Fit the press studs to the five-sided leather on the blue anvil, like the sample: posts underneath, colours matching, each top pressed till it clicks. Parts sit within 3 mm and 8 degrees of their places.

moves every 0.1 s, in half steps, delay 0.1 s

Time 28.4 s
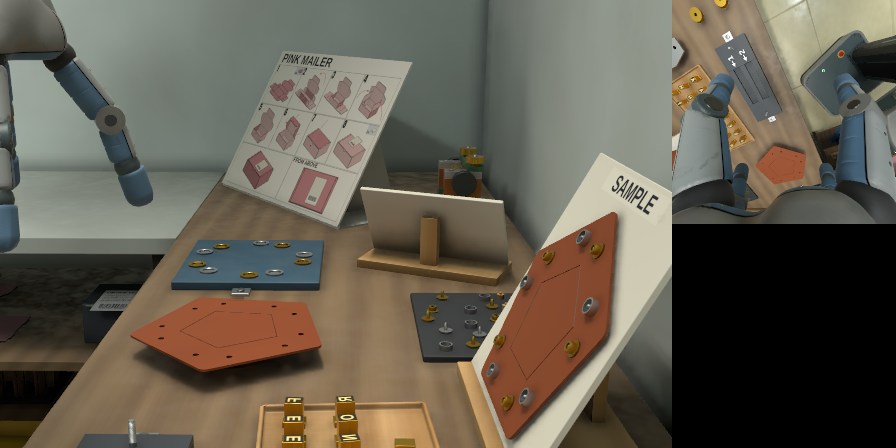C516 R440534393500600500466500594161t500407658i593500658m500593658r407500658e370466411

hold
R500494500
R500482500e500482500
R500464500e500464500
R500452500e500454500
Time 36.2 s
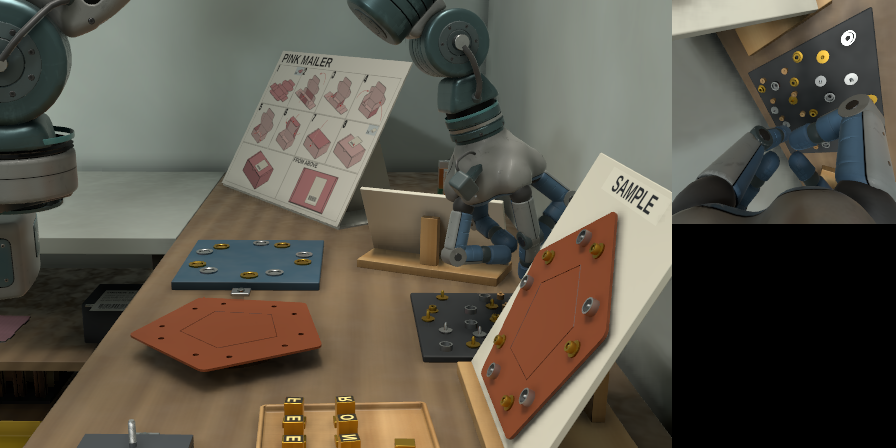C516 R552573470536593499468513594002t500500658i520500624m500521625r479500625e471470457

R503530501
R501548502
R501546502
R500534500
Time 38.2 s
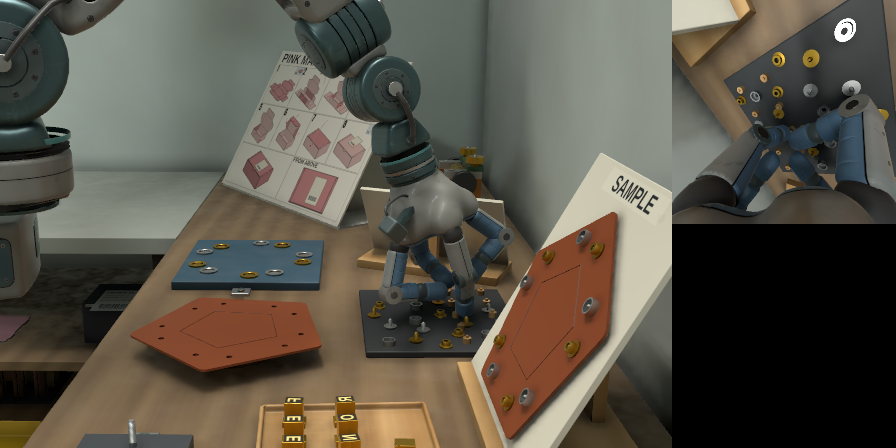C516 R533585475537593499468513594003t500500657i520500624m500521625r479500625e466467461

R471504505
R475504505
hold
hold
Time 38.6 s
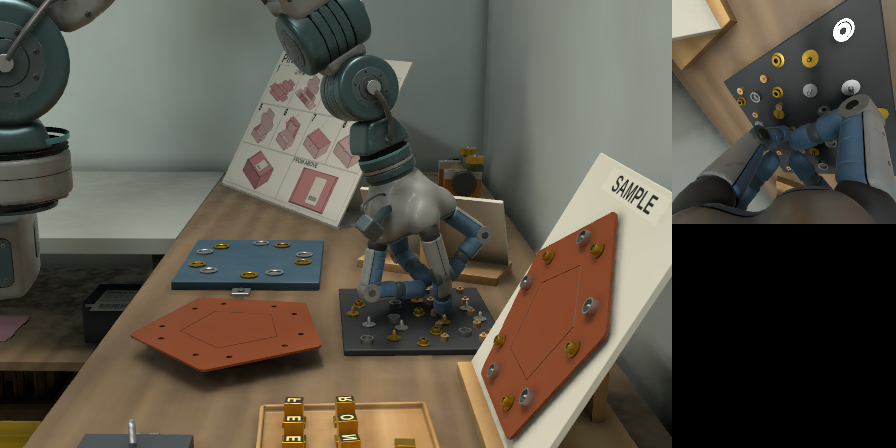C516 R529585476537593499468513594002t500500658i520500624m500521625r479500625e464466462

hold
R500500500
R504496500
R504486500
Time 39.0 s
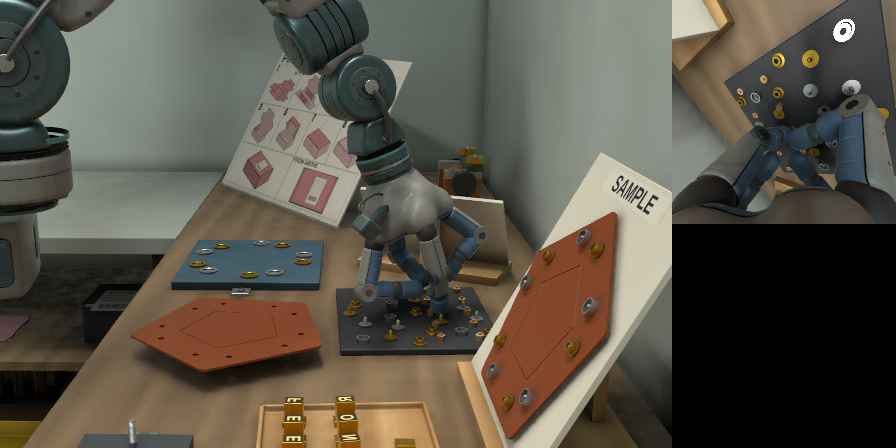C516 R528585476536593499468513594002t500501657i520500624m500521625r479500625e464466462

R502476499t500499500
R497462499
R496454500t500498501
R494460501
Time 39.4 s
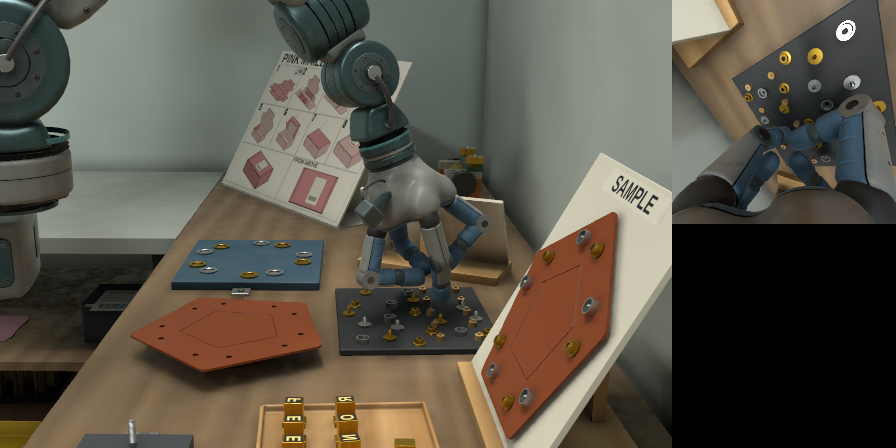C516 R529580476536593499468513594001t500501657i520500624m500521625r479500625e462463460

R494476501
R498490501
hold
hold
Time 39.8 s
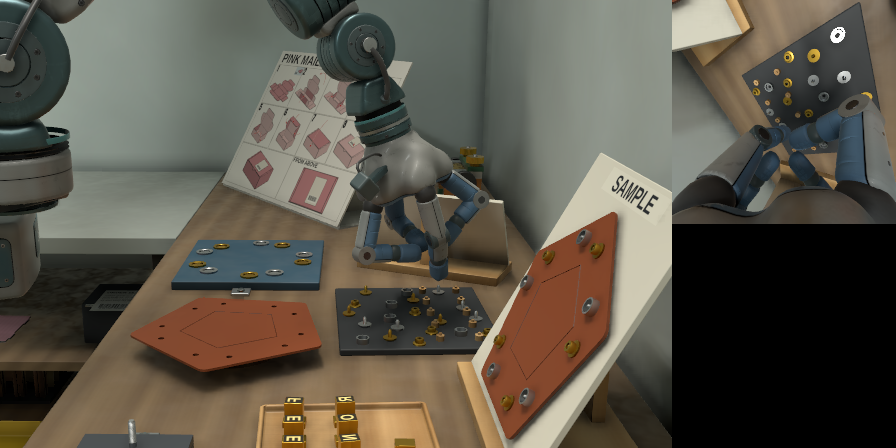C516 R528574476536593499468513594003t500500658i520500624m500521625r479500625e458460459

hold
Rt500496502i503500505m500502504r497500505
Rt500473508i524500524m500515520r476500524
Rt500446510i561500533m500542534r439500532
Rt500420500i590500515m500560530r410500514
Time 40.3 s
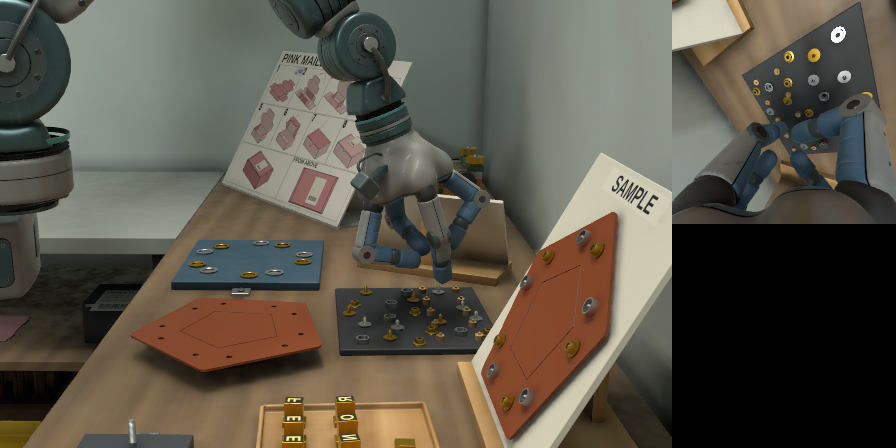C516 R528574476536593499468513594040t500475666i540500646m500534643r460500646e458460459

Ri575500499m500555516r425500499
Rt500457489i549500485m500534502r451500485
Rt500482493i521500488m500519497r479500488
Ri511500492r489500492
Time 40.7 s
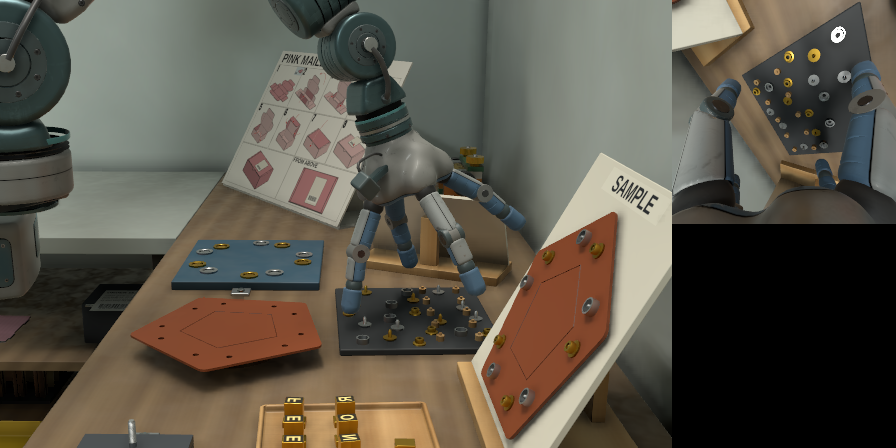C516 R528574476536593499468513594156t500411660i614500646m500586659r386500646e458460459

Ri507500494r492500494
R498500501t500512500m500490499
R497500502i503500497
R494500506t500511500m500489500
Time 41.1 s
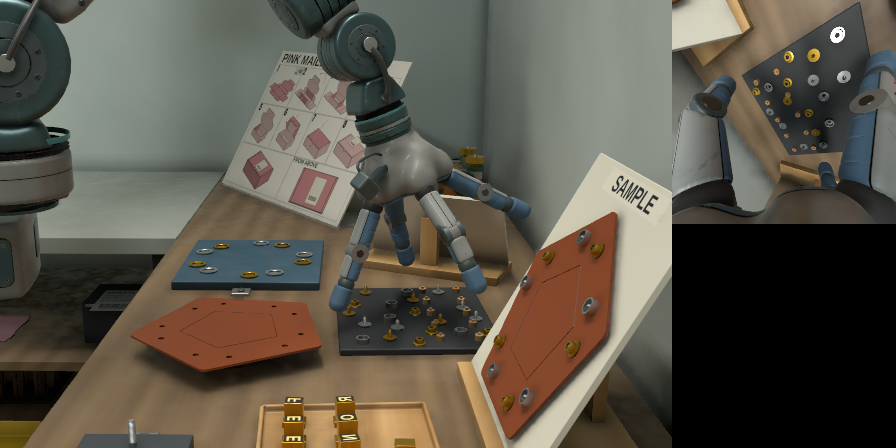C516 R527574476536593499468513594149t500416658i623500639m500584658r376500639e458460459

R490500510499500503500t500510499m500490499
R487502514500500504500t500511500m500489500
R486502515499500507500t500511500m500489500
R484502516500500509500t500512500m500488500
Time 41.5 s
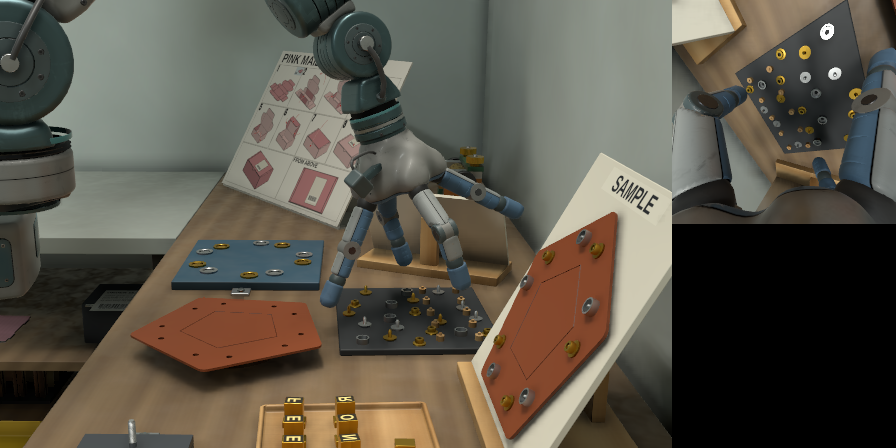C516 R525574478534594499468512594128t500427658i624500638m500574658r376500638e458460460

R484502516500498509500t500511500m500489500
R484502516500498509500t500511500m500489500
R482502517500500509500t500512500m500489500
R482504517499500510500t500512500m500488500
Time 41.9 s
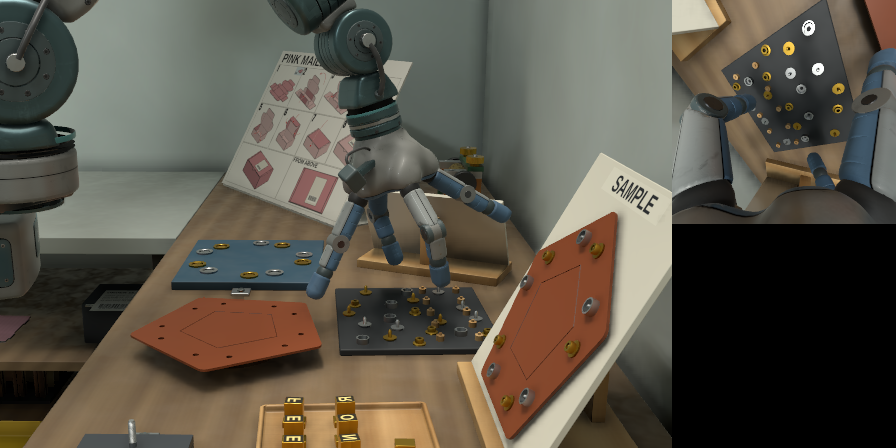C516 R521575482527596500467510594099t500443658i624500638m500560658r376500638e458460462

R484504516499498510500t500512500m500488500e503508505
R485504518500498509500t500512489m500488497
R484502516500500509500t500512480m500488488
R482504517500500509500t500513472m500488480
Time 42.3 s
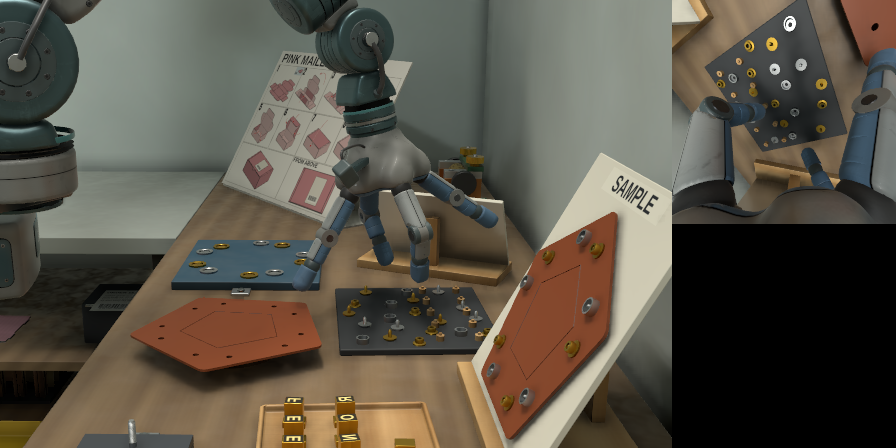C516 R518575485521598500465508593072t500457652i624500638m500548656r376500638e458461463

R483504519500498509500t500511480m500487473
R484504516500498509500t500511488m500489479
R484504516500500509500t500510496m500489487
R484506516500500509500t500513499m500490495
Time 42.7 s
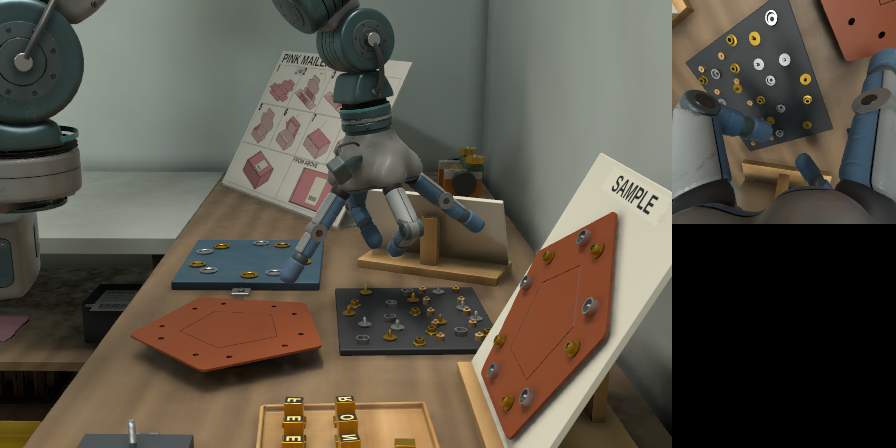C516 R514576489514599500464505593039t500473628i624500638m500531629r376500638e459461466

R484506516500500509500t500511500m500488499
R484508516499498510500t500505500m500488500
R486510515499498510500m500499499
R487510514500500509500t500503498i499500501m500498497r501500501
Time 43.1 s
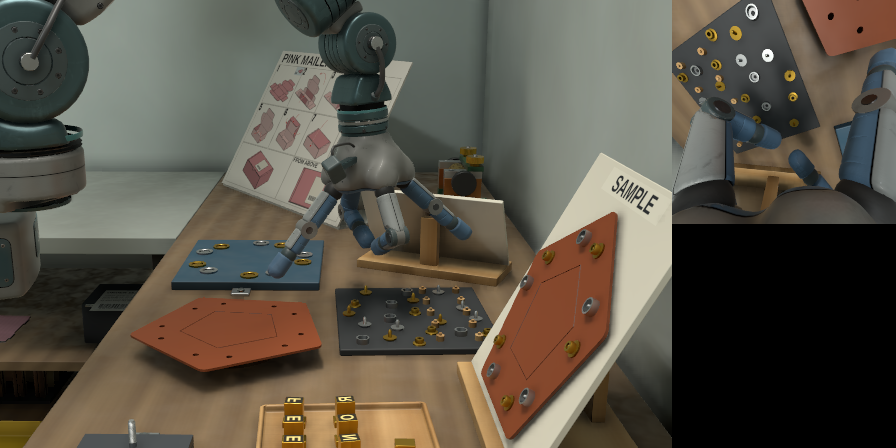C516 R510578492508600499463503593018t500482628i624500638m500519628r376500638e460462467

R492510509500500509500t500501500i500500499m500499499r500500499
R494510506500498509500t500502499i499500501m500495499r501500501
R499508503501498506500t500501499i495500505m500494498r505500504
R500506500500500504500t500502498i493500506m500495497r507500506
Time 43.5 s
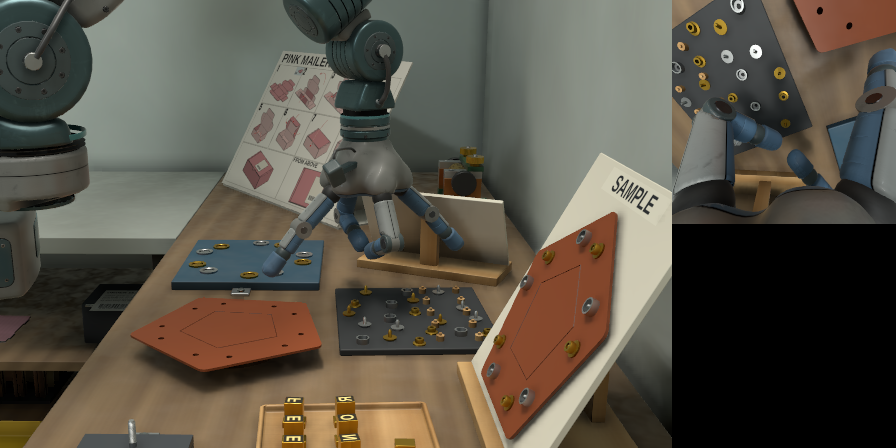C516 R509580494501600500462501593014t500484626i623500639m500517626r377500639e463464469

Rt500500501i501500499m500501501r499500499
Rt500501500i502500499m500500501r499500499
Rt500499502i505500495m500501503r495500495
Rr497500497
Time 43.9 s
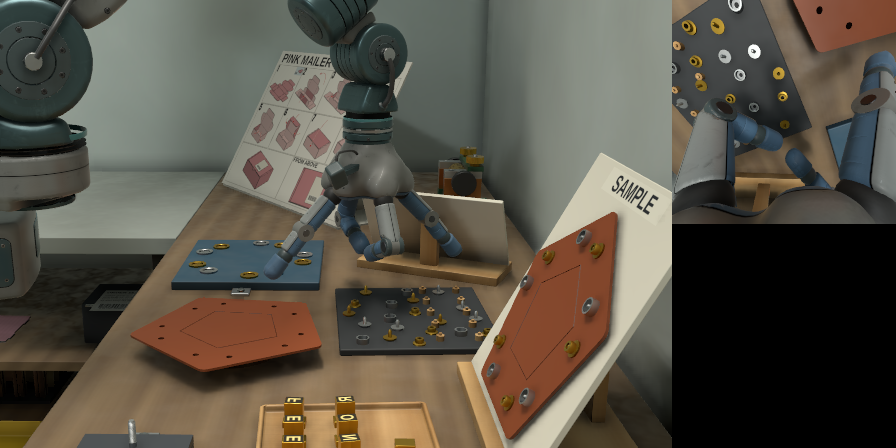C516 R509581494500600500463500593012t500485626i622500640m500516626r379500640e464464470

R500504500
R498514501
R498528501
R498544501
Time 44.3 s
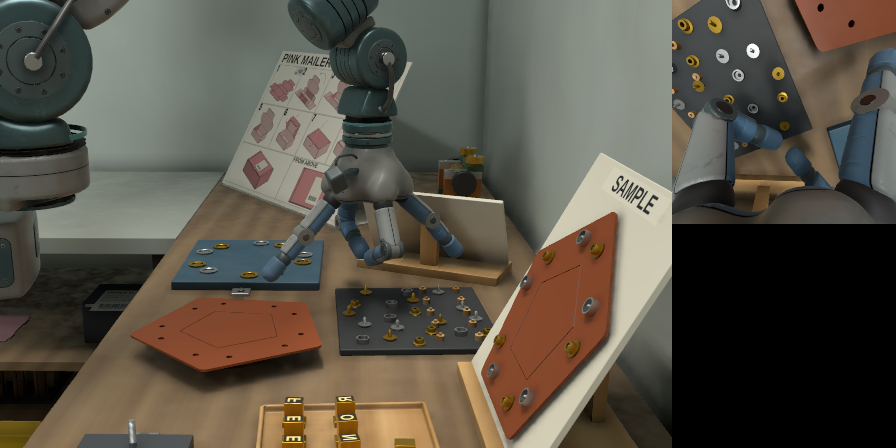C516 R508584494500600500463500593013t500484628i624500638m500516627r377500638e465466470

R500548500
R500540500
R500526500
R500514500
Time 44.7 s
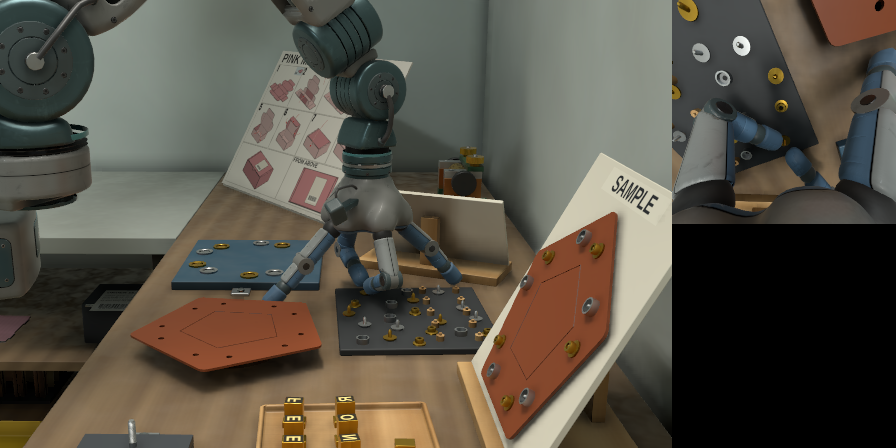C516 R508592494500600500463500593013t500484628i624500638m500516627r376500638e469470473

R500508500i501500499
Ri501500499r499500499
Ri501500499
hold
Rr499500500
R500502500
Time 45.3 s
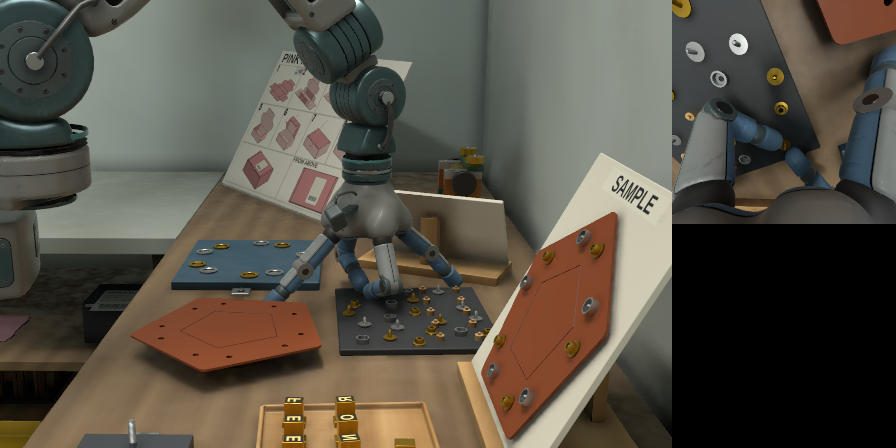C516 R508593494500600500463500593013t500484627i626500636m500516627r375500636e469471473

R500500500i499500501
R500498500m500501501r502500502
hold
Ri497500502
Ri498500502
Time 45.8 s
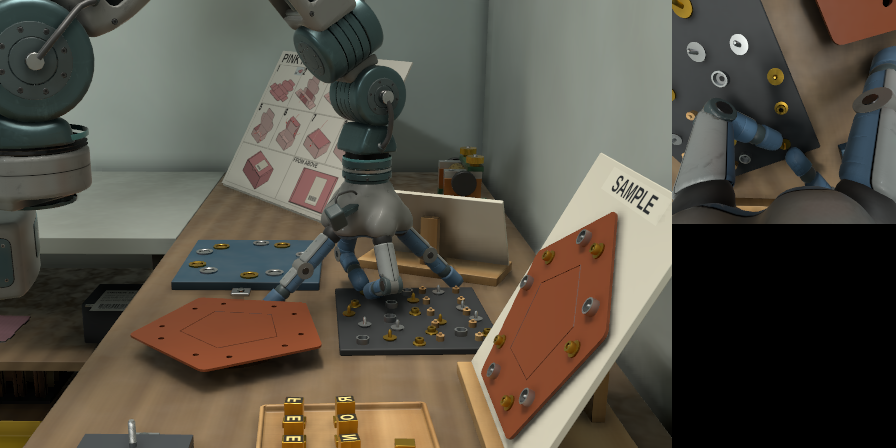C516 R508592494500600500463500593013t500484628i626500637m500516628r375500637e469470473

Ri499500501
Rt500505500m500495500
hold
Rt500505500m500495500
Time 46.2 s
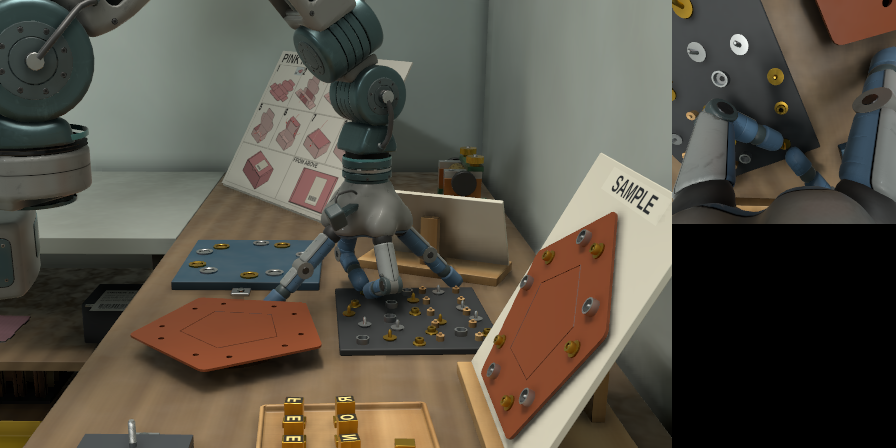C516 R508592494500600500463500593007t500488628i625500637m500513628r375500637e469470473

Rt500501500m500499500
Rt500501498i498500502m500498498r502500502
Ri496500504r504500504
Ri494500505r505500505
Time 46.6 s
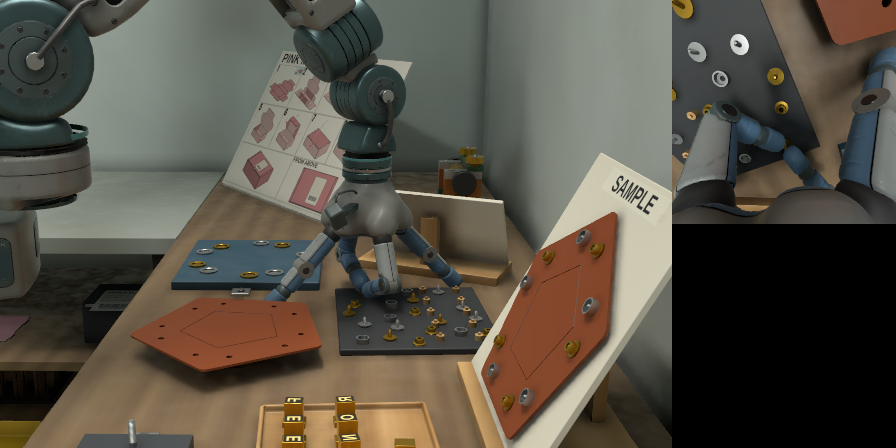C516 R508592494500600500463500593006t500488628i624500638m500513628r376500638e469470473

Ri494500505r506500505
hold
Ri493500506r505500504
Rr507500505
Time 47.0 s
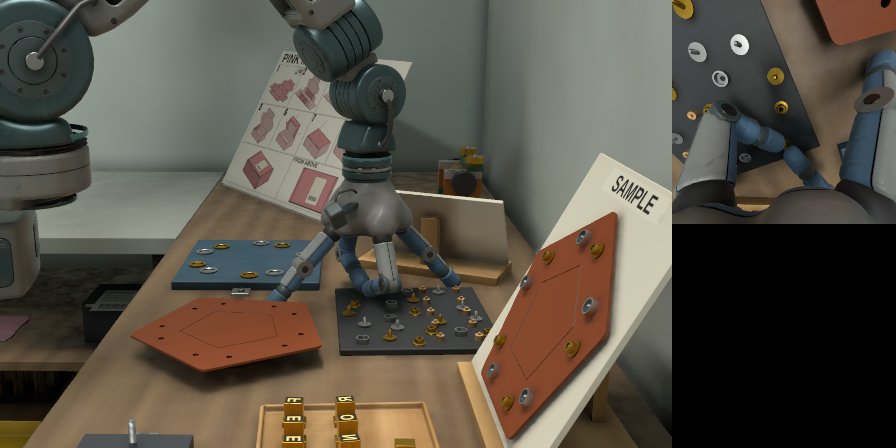C516 R508592494500600500463500593006t500488627i622500639m500513628r378500640e469470473

R500496500
R500486500r507500505
R494470501500502500500m500499498r504500504
R482452505500506500500r502500502
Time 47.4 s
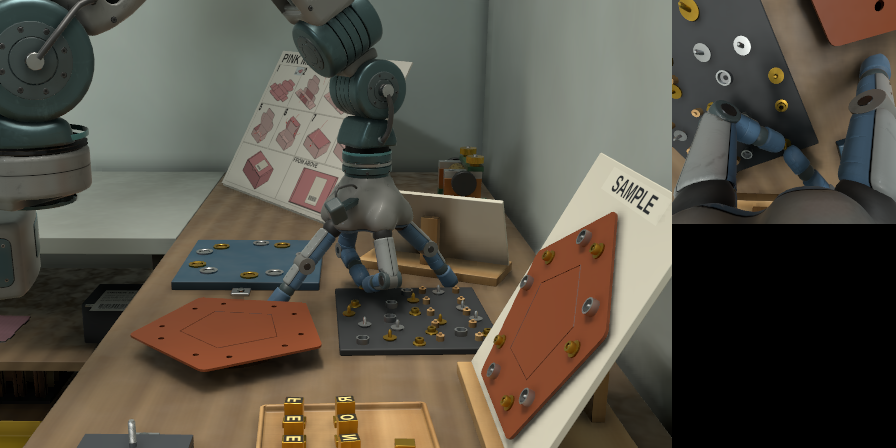C516 R508589494500600500463500593006t500488627i617500644m500513628r384500645e467468472

R462446514500510500500r502500502
R437454526500516500500t500501500m500499499r501500501
R416470534500518500500
R408484536501518502500
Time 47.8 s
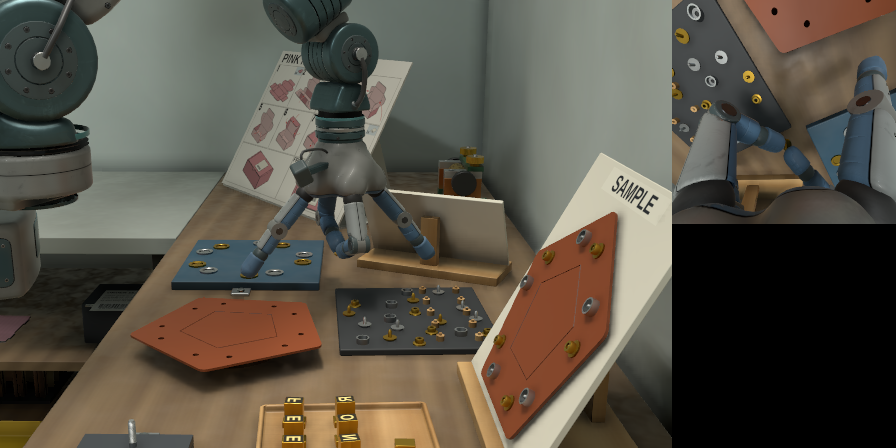C516 R498580498501600500472500596006t500488627i616500645m500513627r385500646e460462471

R406498537501518502500r497500498
R406506537501518502500r496500497
R416516534501518502500e472494523
R434524526501518502500e483502523
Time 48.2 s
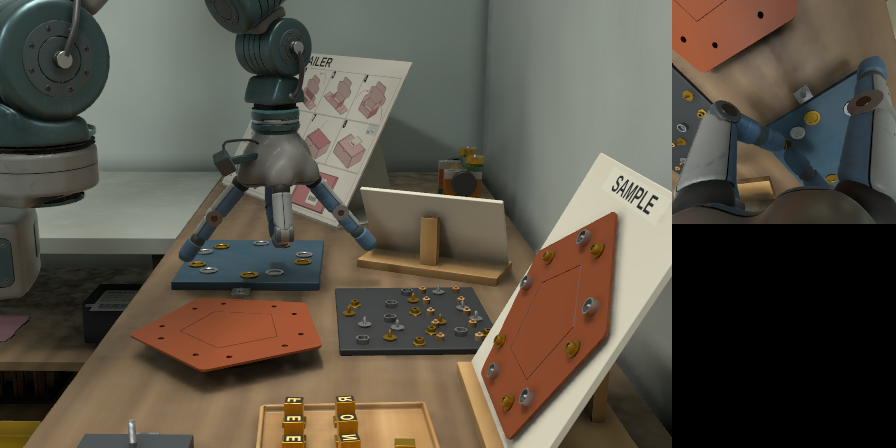C516 R476580507501600500487500599006t500488628i616500645m500513627r382500644e448456476

R459528516498516501500e495512524
R482526508498512501500e505512520
R494518501501508502500e510510513
hold
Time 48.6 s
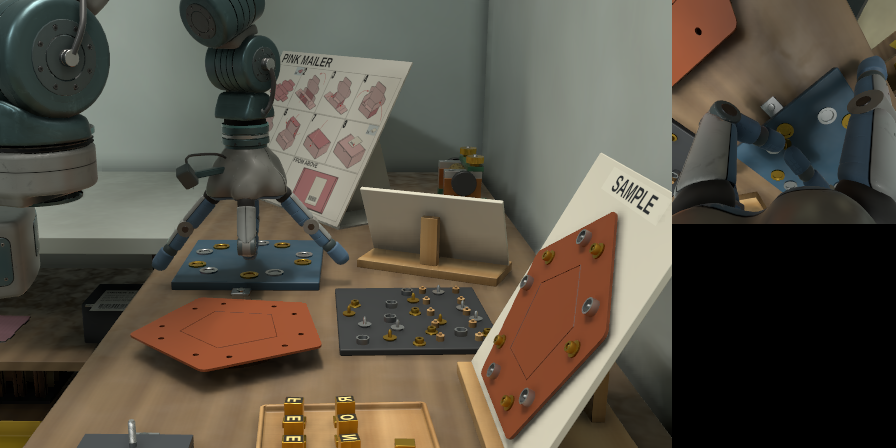C516 R471585509500600500496500600006t500488628i616500645m500513627r381500643e448458480

R500502500
R500500500
hold
R500504500
R500512500
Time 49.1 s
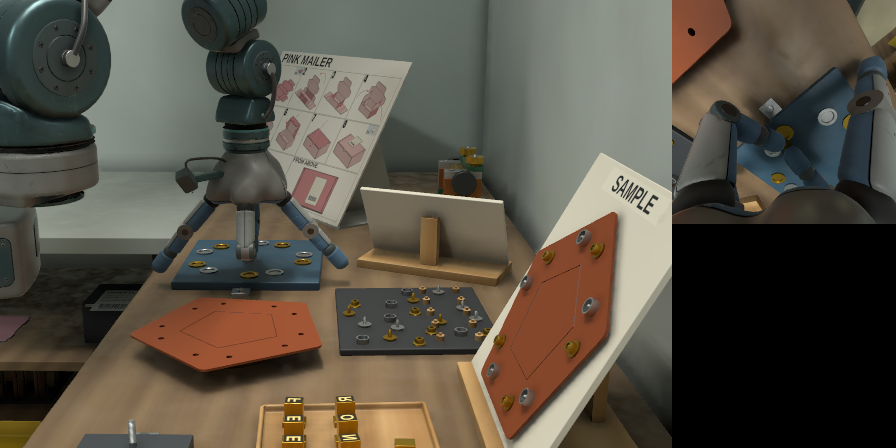C516 R471586509500600500496500600006t500488628i616500645m500513627r381500643e449458480

R500516500
R500518500
R500516500
R500514500
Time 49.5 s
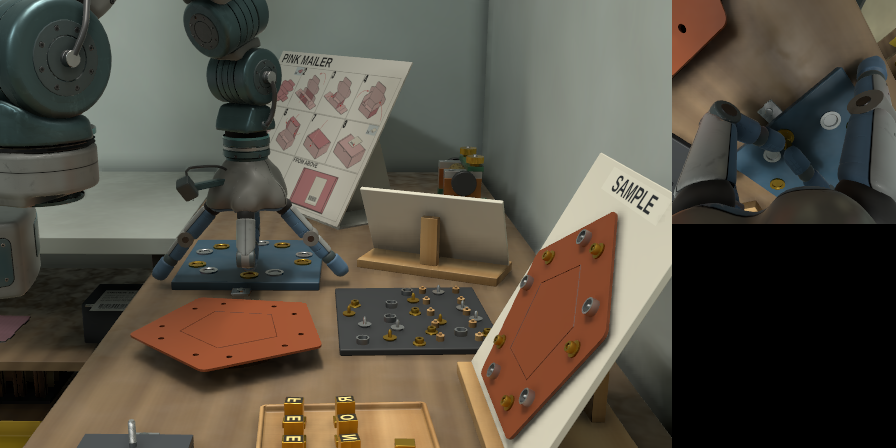C516 R471589509500600500496500600006t500488628i616500645m500513627r381500643e450460482

hold
hold
hold
R500502500m500499500
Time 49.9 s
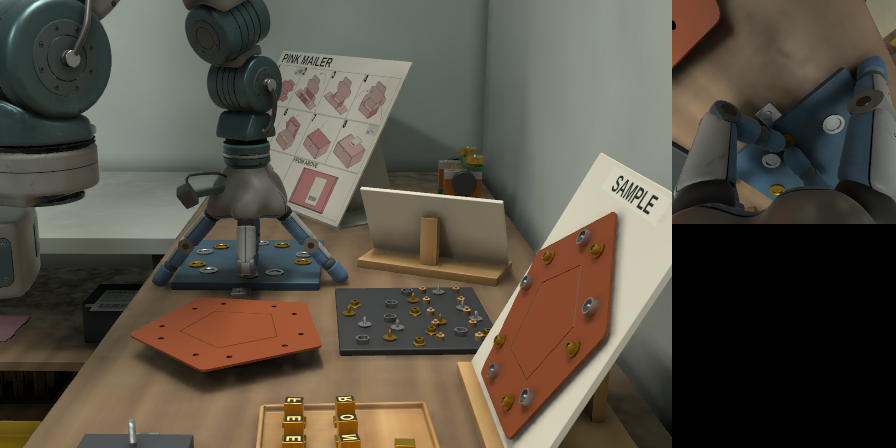C516 R471590509500600500496500600006t500488628i616500645m500513627r381500643e451461483

Rt500501500m500501500
Rt500498500m500502500
Rt500496500m500503500
hold
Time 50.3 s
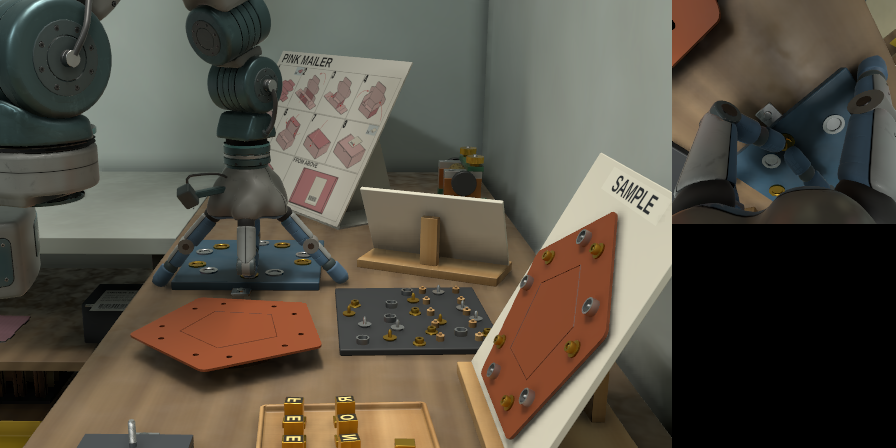C516 R471591509499600500496500600008t500488628i617500645m500514628r381500643e451461483

Rt500498500m500501500
R500494500
R500480500
R510466494499506498500t500499500i501500499r499500499
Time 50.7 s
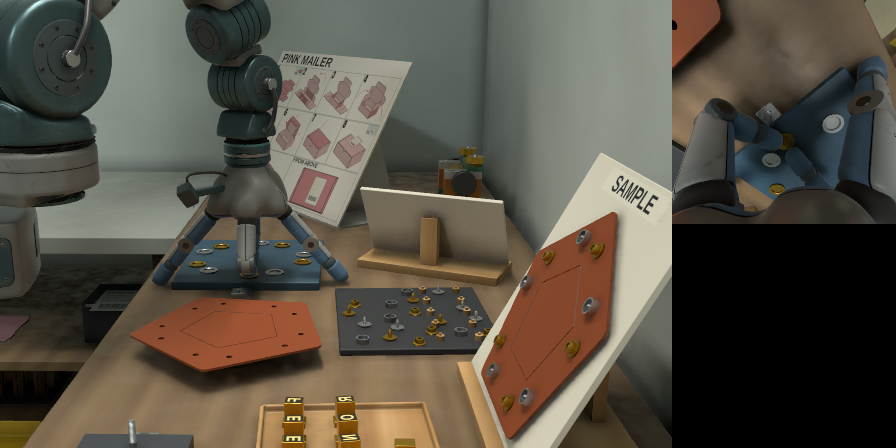C516 R471589509500600500496500600013t500485628i616500645m500516628r381500643e450460482

R529454486499514498500i504500496r497500497
R553456477500524500500i506500495r496500496
R580466466500532500500i506500495r496500496
R596478459500536500500
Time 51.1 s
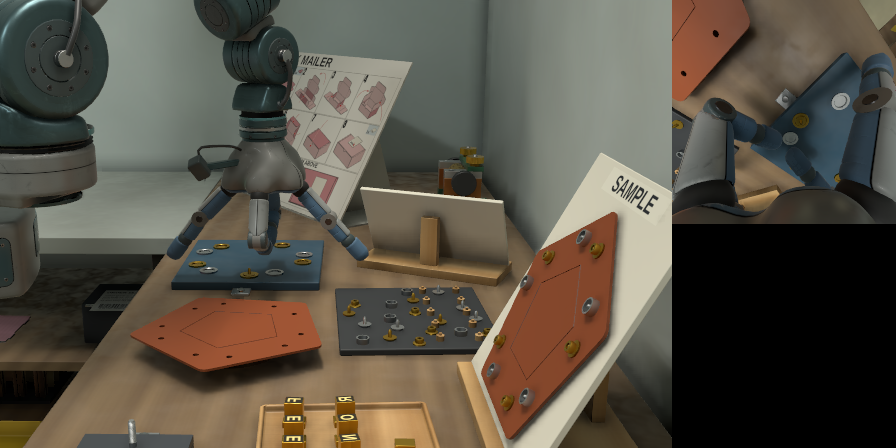C516 R481580504500600500512500599014t500484628i622500640m500516628r378500640e450457474

R602488456500538500500i502500498r498500498
R602496456500538500500i501500499
R603500455500538500500i501500499
R603500455499538498500
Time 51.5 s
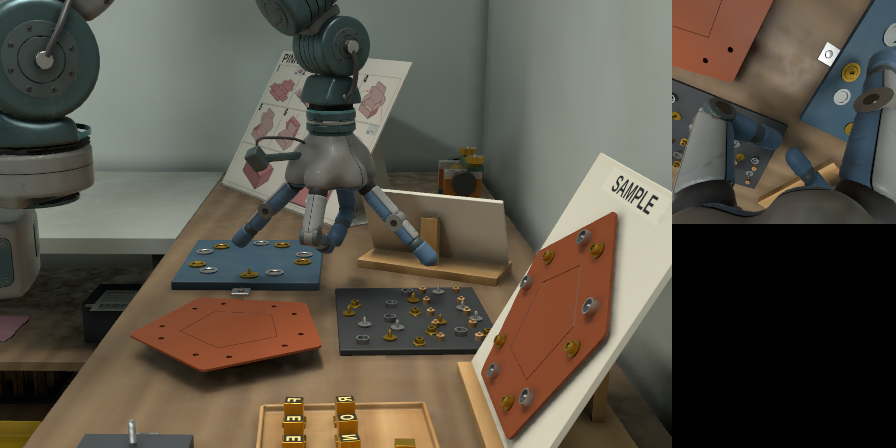C516 R503579495499600500539500592014t500484628i623500639m500516628r376500638e461461470

R602500456499540498500
R600504457501538497500
R602508456501538497500
R592514460499538498500
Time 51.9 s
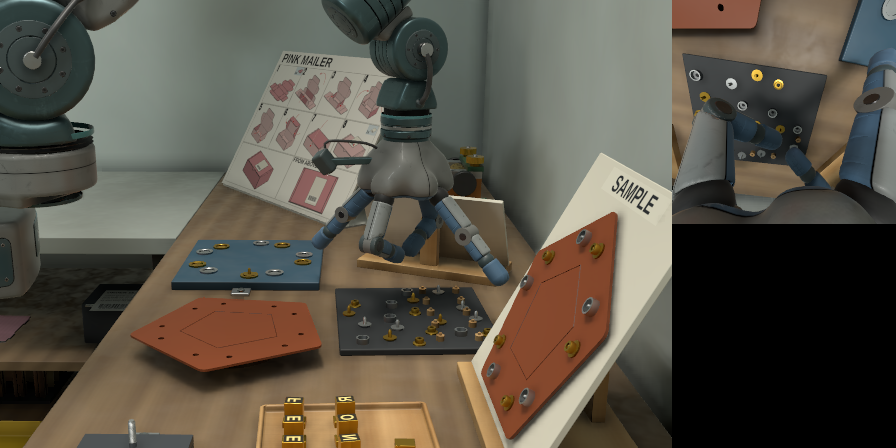C516 R525579486500600500564500577014t500484628i624500638m500516628r376500638e472468467

R575520469499538498500
R551524480499534498500
R526524490501528497500
R508518498501518497500
